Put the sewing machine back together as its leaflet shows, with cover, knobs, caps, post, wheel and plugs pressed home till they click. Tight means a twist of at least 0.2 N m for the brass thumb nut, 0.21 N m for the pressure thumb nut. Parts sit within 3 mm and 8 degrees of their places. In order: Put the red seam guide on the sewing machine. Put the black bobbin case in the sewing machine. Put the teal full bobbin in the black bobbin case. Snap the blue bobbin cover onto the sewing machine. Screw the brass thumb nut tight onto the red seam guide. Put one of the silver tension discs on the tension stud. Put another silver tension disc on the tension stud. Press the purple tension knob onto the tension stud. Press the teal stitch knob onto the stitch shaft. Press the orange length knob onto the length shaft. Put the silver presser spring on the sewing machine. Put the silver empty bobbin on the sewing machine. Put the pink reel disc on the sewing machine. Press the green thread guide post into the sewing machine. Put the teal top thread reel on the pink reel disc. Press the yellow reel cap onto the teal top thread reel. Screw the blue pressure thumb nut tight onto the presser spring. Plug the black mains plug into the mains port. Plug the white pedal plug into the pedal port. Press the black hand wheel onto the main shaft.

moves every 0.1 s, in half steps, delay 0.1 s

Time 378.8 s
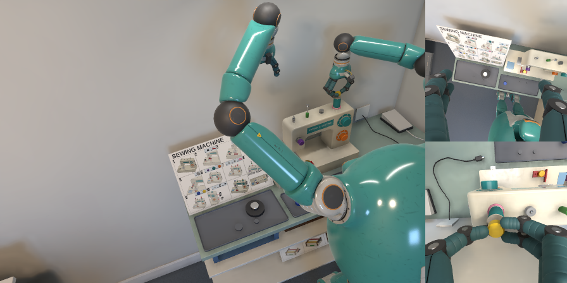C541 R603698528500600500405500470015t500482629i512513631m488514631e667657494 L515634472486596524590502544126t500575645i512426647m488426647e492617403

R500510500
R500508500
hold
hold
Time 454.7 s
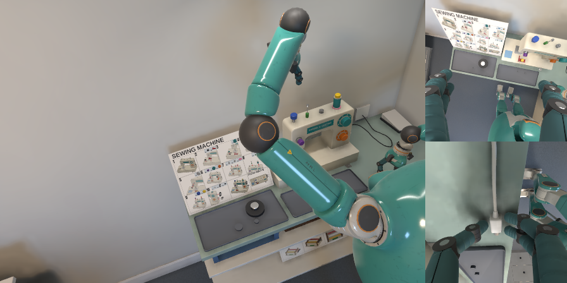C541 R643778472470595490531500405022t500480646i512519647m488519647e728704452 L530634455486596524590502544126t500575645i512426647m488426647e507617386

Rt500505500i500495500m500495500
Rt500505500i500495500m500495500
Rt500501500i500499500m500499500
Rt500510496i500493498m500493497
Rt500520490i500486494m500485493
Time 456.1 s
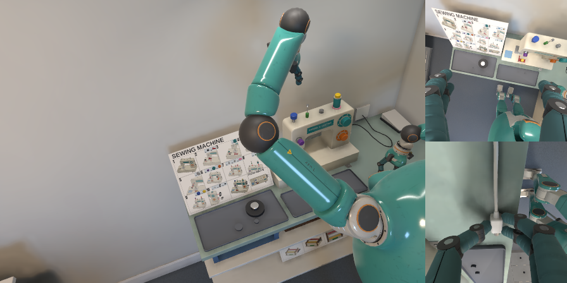C541 R643776473471595490531500405012t500486645i512515646m488515646e727702453 L530634455486596524590502544126t500575645i512426647m488426647e507617386

R492462584498500500500
R490464607
R489462619498498500500
R489462619499498498500
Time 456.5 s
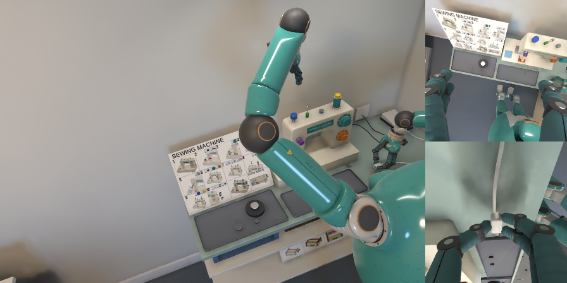C541 R642769489471595490531499405012t500486645i512515646m488515646e722701458 L529634455486596524590502544126t500575645i512426647m488426647e507617386

R489462619t500518492i500485494m500485494
R490464617500498498500
R491466613
R492468607499500498500t500521489i500483493m500482492
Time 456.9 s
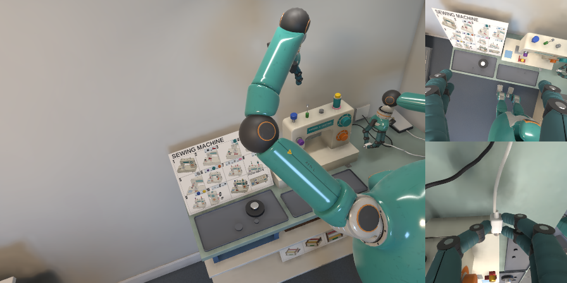C541 R639760515471595488532498405012t500486645i512515646m488515646e707700468 L530634455486596524590502544126t500575645i512426647m488426647e507617386

R494474581t500524488i500481492m500480491
R495484552
R499494529502500499500t500522489i500482492m500481492
R501496515t500516493i500486495m500486495
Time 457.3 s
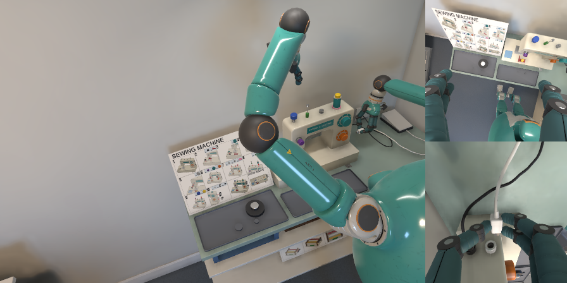C541 R637754533472595486533496406012t500486645i512515646m488515646e689697476 L529634455486596524590502544126t500575645i512426647m488426647e507617386

hold
Rm500486494
hold
hold
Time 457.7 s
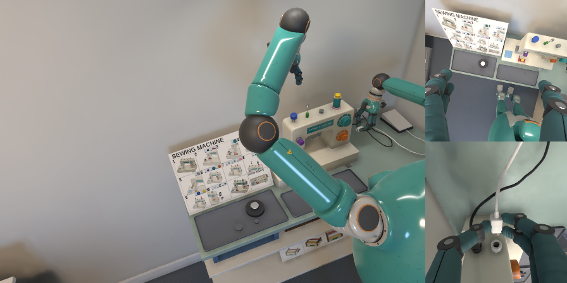C541 R638754534472595487533497406012t500486645i512515646m488515646e689696476 L529634455486596524590502544126t500575645i512426647m488426647e507617386

hold
R496500499
R492500498
R488500497
R488500497
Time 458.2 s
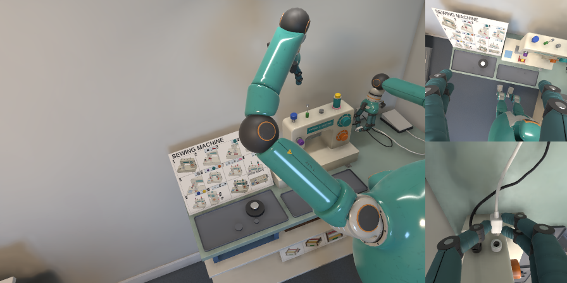C541 R636754534472595487533497406012t500486645i512515646m488515646e688696476 L529634455486596524590502544126t500575645i512426647m488426647e507617386

R488498497e494492501
R488498497e496492501
R490498498
R489504495
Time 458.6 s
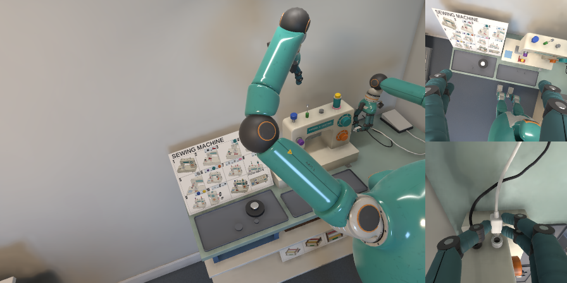C541 R634754533472595487533497406012t500486645i512515646m488515646e687696476 L529634455486596524590502544126t500575645i512426647m488426647e507617386

R490498500
R490498500
R490498498500500498500
R489500495
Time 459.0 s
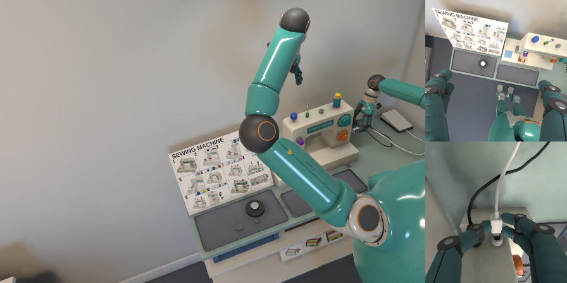C541 R632754533472595487533497406012t500486645i512515646m488515646e686696476 L530634455486596524590502544126t500575645i512426647m488426647e507617386

R489500495
R490502498
R490500498
R490500498
